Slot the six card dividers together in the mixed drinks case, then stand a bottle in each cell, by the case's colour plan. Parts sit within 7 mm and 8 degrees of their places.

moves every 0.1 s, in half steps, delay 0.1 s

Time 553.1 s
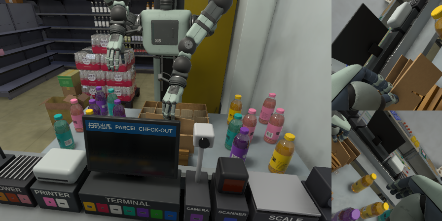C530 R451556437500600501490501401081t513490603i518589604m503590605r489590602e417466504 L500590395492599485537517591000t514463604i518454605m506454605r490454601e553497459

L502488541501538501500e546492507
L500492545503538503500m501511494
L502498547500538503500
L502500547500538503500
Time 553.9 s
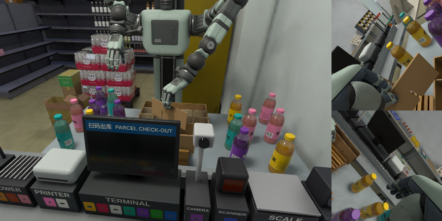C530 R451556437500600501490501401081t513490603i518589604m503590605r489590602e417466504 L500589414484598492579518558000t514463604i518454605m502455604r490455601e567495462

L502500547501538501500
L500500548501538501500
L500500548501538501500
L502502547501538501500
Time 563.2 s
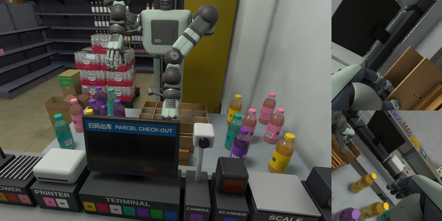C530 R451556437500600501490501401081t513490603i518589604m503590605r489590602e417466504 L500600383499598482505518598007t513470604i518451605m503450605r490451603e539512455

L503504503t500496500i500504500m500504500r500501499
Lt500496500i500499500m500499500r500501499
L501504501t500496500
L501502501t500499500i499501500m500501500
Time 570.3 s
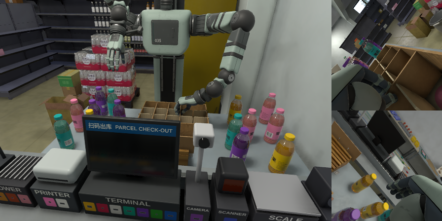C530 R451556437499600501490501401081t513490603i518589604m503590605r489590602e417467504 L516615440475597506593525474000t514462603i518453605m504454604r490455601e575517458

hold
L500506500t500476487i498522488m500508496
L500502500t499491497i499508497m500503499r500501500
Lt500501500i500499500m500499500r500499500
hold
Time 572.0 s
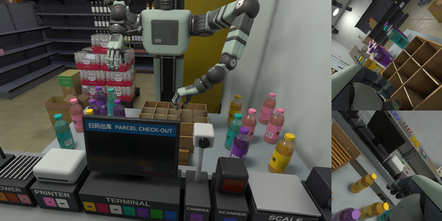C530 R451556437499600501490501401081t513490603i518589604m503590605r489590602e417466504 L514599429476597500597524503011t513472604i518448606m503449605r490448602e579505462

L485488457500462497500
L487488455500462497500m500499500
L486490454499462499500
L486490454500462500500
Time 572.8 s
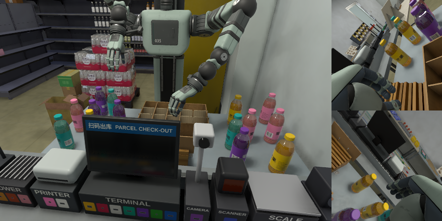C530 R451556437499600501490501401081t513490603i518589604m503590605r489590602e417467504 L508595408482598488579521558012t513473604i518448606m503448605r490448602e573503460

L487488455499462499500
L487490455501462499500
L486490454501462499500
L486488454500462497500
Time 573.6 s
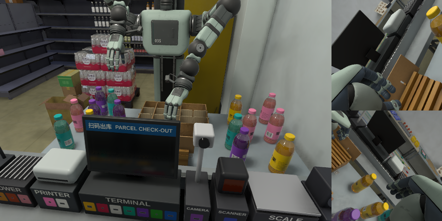C530 R451556437499600501490501401081t513490603i518589604m503590605r489590602e417467504 L502590387493598483537519591012t513473604i518448606m503448605r490448602e554503457

L487488455500462500500e441528491
L485488457500464500500e441532494
L491492465500470497500e446532497
L493492477500480497500e456524499
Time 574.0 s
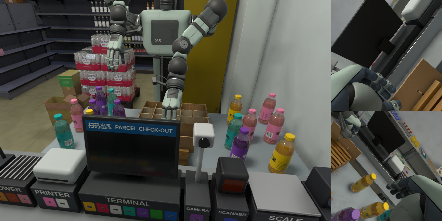C530 R451556437500600501490501401081t513490603i518589604m503590605r489590602e417466504 L499588378498598482512518598012t513473604i518448606m503448605r490448602e542508456

L496496490500488500500
hold
hold
L503498503
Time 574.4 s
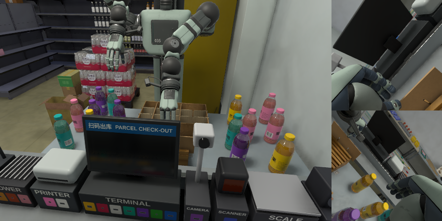C530 R451556437500600501490501401081t513490603i518589604m503590605r489590602e417466504 L499588375500598483504517598012t513473604i518448606m503448605r490448602e539510456

L501500501
L501514499
L502530496500502500500
L503536495
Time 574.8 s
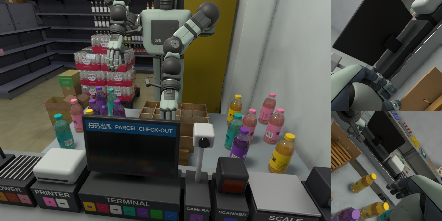C530 R451556437500600501490501401081t513490603i518589604m503590605r489590602e417466504 L499590375500598483505517598012t513473604i518448606m503448605r490448602e538512455

L503532497499502501500i500503500m500502500r500502500
L501526501t500496501i500506500m500505500r500505500
L501520504i500506500m500505500r500505500
L501512504t500495500i500507500m500506500r500505500
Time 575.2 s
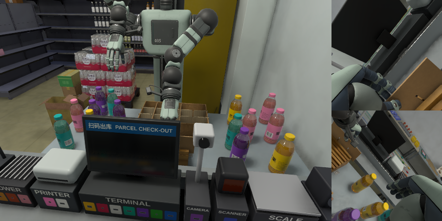C530 R451556437500600501490501401081t513490603i518589604m503590605r489590602e417466504 L499597374499598482506518598008t513471605i518451606m503451606r490451602e538517454

L501504504t500494500i499506500m500506500r500505500
Lm500504499r500505500
L501498504t502483493i499510495m501504497r500503499
Lt504468482i498517491m501507495r501506497
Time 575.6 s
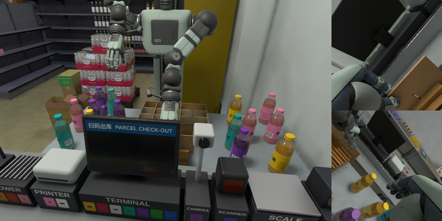C530 R451556437500600501490501401081t513490603i518589604m503590605r489590602e417466504 L499598375499598482506518598000t513469606i517456606m503456606r489455603e538517454

L501498504t507459471i498523486m501510493r501508496
L501498504t507461472r501507497
L501494504i497524486m500512494
L503478503r502508496
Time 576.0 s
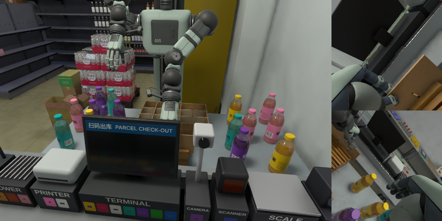C530 R451556437500600501490501401081t513490603i518589604m503590605r489590602e417466504 L499598375499598482506518598000t513465604i518457605m505456604r489455603e538516454

L503462503500500500500t506462474
L506460510500508500500
L510468520501518501500
L518476532501528501500i497526485r500504498
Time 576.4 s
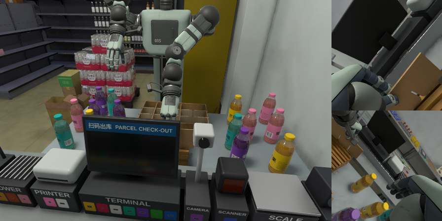C530 R451556437500600501490501401081t513490603i518589604m503590605r489590602e417466504 L499592376499598482509518598000t514465604i518456606m506457605r490458601e540512455

L524484542501536501500
L528490550501538501500r500502499
L528494555503538503500
L528496555503540503500
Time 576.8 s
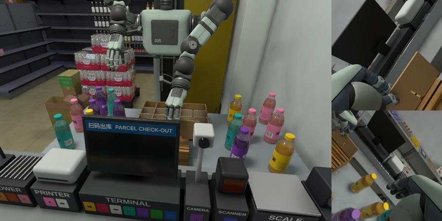C530 R451556437500600501490501401081t513490603i518589604m503590605r489590602e417466504 L504589385493599484534517592000t514465604i518456606m506457604r490459601e558502457

L527500554501540501500
L527500551501538501500
L527500551503538503500e559502515
L527500551503540503500
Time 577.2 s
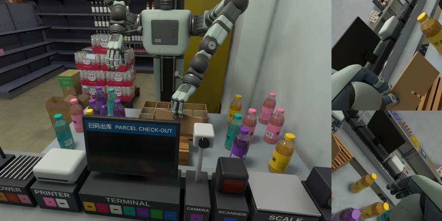C530 R451556437500600501490501401081t513490603i518589604m503590605r489590602e417466504 L509589395489599487556517581000t514465604i518456606m506457604r490459601e567500460

L527502551501540501500
L525500552501540501500
L525500552501538501500
L524500551501538501500
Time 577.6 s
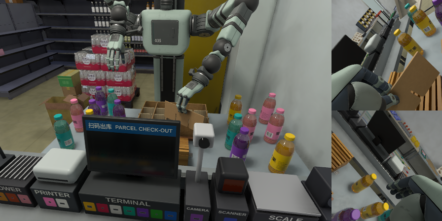C530 R451556437500600501490501401081t513490603i518589604m503590605r489590602e417466504 L515589407484598493579517559000t514465604i518456606m506457604r490459601e580499464

L525500550501538501500
L527500551503540503500
L527502551503538503500
L525500550501538501500
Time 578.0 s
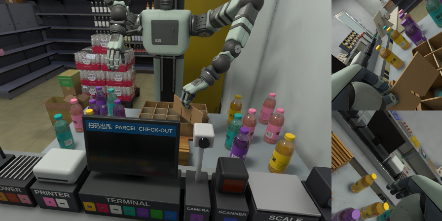C530 R451556437500600501490501401081t513490603i518589604m503590605r489590602e417466504 L520589416482598498591518538000t514465604i518456606m506457604r490459601e584499467

L524500551501538501500
L523500549501538501500
L524502551501538501500
L524500551501538501500
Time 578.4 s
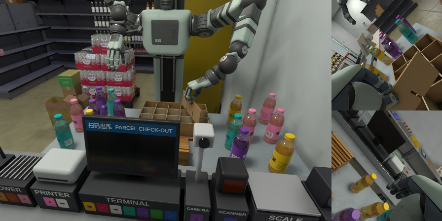C530 R451556437499600501490501401081t513490603i518589604m503590605r489590602e417466504 L525590427481598504598519511000t514465604i518456606m506457604r490459601e587499469

L524500548501538501500
L519498539501530501500
L512500529503522500500
L506500516501512499500
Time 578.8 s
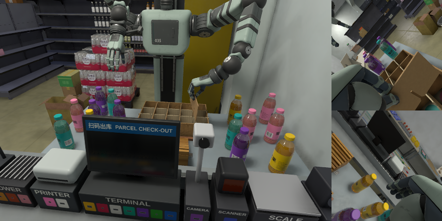C530 R451556437499600501490501401081t513490603i518589604m503590605r489590602e417466504 L531590437481598510597520484000t514465604i518456606m506457604r490459601e586497469

hold
L500498503
hold
hold
L497504500499504499500
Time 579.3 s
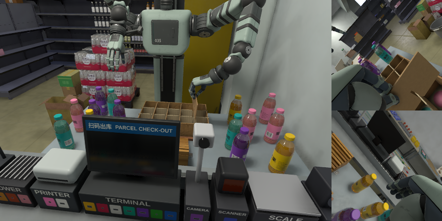C530 R451556437499600501490501401081t513490603i518589604m503590605r489590602e417466504 L531590439482598511596520480000t514465604i518456606m506457604r490459601e586497469

L494508500499506496500
L494510500499508493500
L496510501499508493500
L499512501t503462473m499511493r500502500
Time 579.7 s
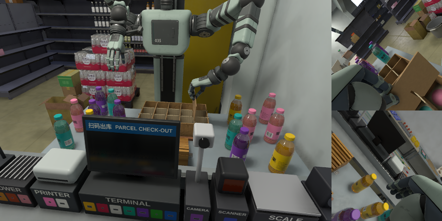C530 R451556437499600501490501401081t513490603i518589604m503590605r489590602e417466504 L531592438485598511596517477000t514465604i518456606m506457604r490459601e583497467

L499514501
L500512497i496527484m499510494
L499508496m502505497r501504499
L499506499496500501500m501507497r501504498
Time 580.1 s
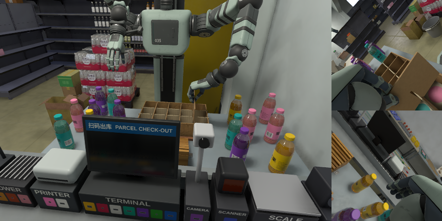C530 R451556437499600501490501401081t513490603i518589604m503590605r489590602e417466504 L531595438487599511596515475000t513465604i518456606m503457604r489458602e582499466

L498508504493500501500t504462474m499512493r501505498
L501512510493500501500m500510494
L501512510492500500500m501507496e507506502
Le507504502
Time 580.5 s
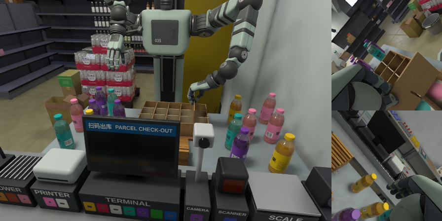C530 R451556437499600501490501401081t513490603i518589604m503590605r489590602e417467504 L531597438487599507595515474000t514465604i518456606m503457604r490459602e582500466

L501500504497500500500m500509495
L500498503m501508496
Lt503462474m501506497
hold
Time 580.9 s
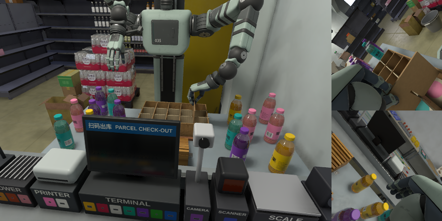C530 R451556437499600501490501401081t513490603i518589604m503590605r489590602e417466504 L531598439487599505595514474000t514465604i518456606m502457604r490459602e583499466

Lm501507496r501505498
L500508503499500501500
L500522503
L501540504497500500500
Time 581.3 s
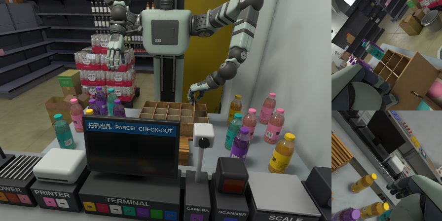C530 R451556437499600501490501401081t513490603i518589604m503590605r489590602e417466504 L531599439486599504595515473000t514465604i518456606m503457605r490459602e583501465

L500554503497500500500
L501560501
L501562501500500500500
L501554501
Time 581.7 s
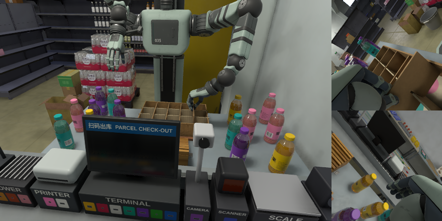C530 R451556437499600501490501401081t513490603i518589604m503590605r489590602e417467504 L531608439486599503595515473000t514465604i518456606m503457604r490459602e581508462

L501544501
L501530501
hold
L500510500
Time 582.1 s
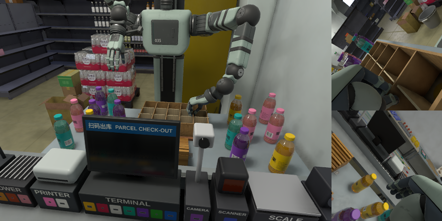C530 R451556437499600501490501401081t513490603i518589604m503590605r489590602e417466504 L531615439485599503595515473000t514465604i518456606m503457604r490459602e580512461

hold
hold
R486506499500494500500t500503501i500497501m500497500r500497500 L501506501t500479490i498515493m500504498r501503499
R470514497500486500500t500507501i500493501m500493500r500493500 L501502501t499500500i500501500m500501500r500501500
R451526496500478500500t500510501i500490501m500490500r500490500 Lt500501500i500499500m500499500r500499500
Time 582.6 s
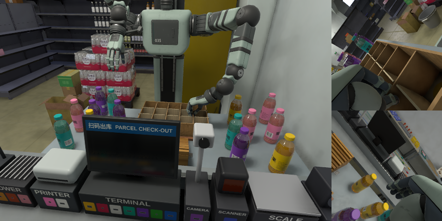C530 R450556437499600501491501400081t513490603i518589604m503589605r489589602e416467504 L531615439485599503595515473000t514465604i518455606m503457604r490459602e580513461

R435532496500470500500t500511500i500490500m500489500r500489500
R427536496500466500500t500511500i500490500m500489500r500489500 Lt500500499i500499500m500499500r500498500
R425536494499464499500t500511500i500490500m500489500r500489500 L501498501i501496501m500498500r500498500
R425538494500464500500t500511500i500489500m500489500r500489500 L501478501t500503499i500493499m500495500r500495500
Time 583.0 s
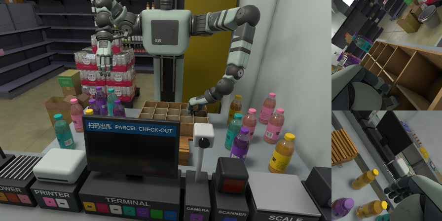C530 R436563436500600501514501401058t513504605i518574606m503575605r490575602e396478509 L531615439486599503595515473001t514468604i518454606m503456605r490458602e580512461

R428538494500466500500t500505500i500494500m500495500r500495500 L501452501t499506500i500488499m500493500r500490500
R429536496499466501500t500504500i500496500m500495500r500495500 L500422500i500491499r500492500
R427536496499464501500t500503500i500497500m500496500r500497500 L501398501t499503501i500498499
R427536496500464500500r500497500 L500386503r500498500
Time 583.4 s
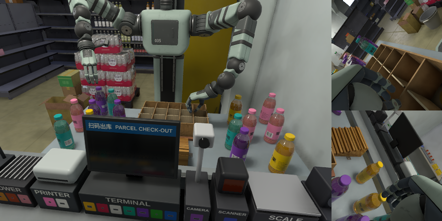C530 R421572434500600501539501408042t513512605i518566606m503566605r490566602e386489513 L531603439486599503595515473014t513473604i518444606m503449605r490449602e582500465

R428536494500464500500t500505499i500496499e479542495 L503390500500498500500t499502500i499501499m500497500r500496500
R428536494499466501500t501517497i500489498m500495499 L515414487501490499500t500506500i499496500m500493501r500493500
R434534495499468501500t500501500i500499500m500499500 L531444472502480496500t500509500i500492500m500490500r500491500
R449526497500474500500i500503501m500501500 L545474457502470496500t500509500i500491500m500491500r500491500
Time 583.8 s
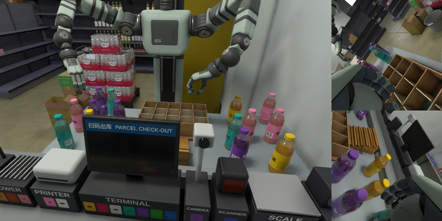C530 R405580433500600500561500421025t513522603i518558604m503562605r490564602e382496511 L533583437486599503597514478020t513477604i517444605m503444605r490444602e586489474

R466518498500482500500 L553494448500464494500i500494500
R483508499500490500500 L556504445502462493500
L556504445502462493500t500502500
L557504447502462493500
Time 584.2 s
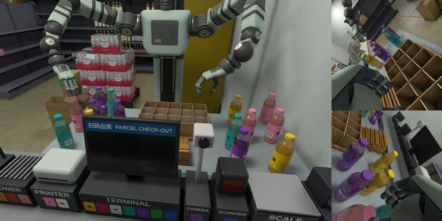C530 R399583432501600501570500429035t513516604i518563606m503564605r490564602e382499509 L544581426490600501599510504034t513484604i518437605m503437605r490436602e591491476

L556504445499462493500
L556504445499462493500e514518498
L556504445500462492500e510518496
L556504445502460493500
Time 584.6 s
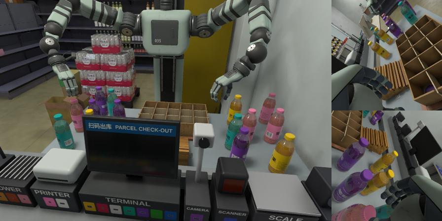C530 R399583432501600501570500428035t513516604i518563606m503564605r490564602e382498509 L556582414495600499595505531035t513485604i518437605m503437605r490436602e594494476

L550504448500462494500
L541504458500470494500
L530502471499480496500
L516500485500488497500
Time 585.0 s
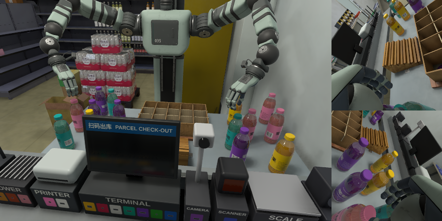C530 R399583432501600501570500428035t513516604i518563606m503564605r490564602e382499509 L566583403500600500584500553035t513485604i518437605m503437605r490436602e593497475

hold
hold
L500498503
hold
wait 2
